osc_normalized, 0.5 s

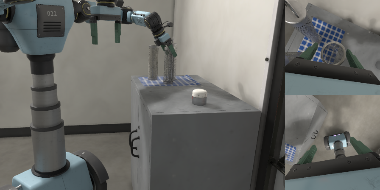R 421 14 1064, 0 0 -100, 0 -100 0, 110. L 393 544 968, 31 45 -84, 82 -57 0, 91. Camera 1120 -702 1130, -57 78 -27, 80 60 2

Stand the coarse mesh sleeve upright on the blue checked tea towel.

[0.000, 0.000, 0.000, 0.000, 0.000, 0.000, -1.00, -0.110, -0.165, 0.327, 0.000, 0.000, 0.000, -0.66]
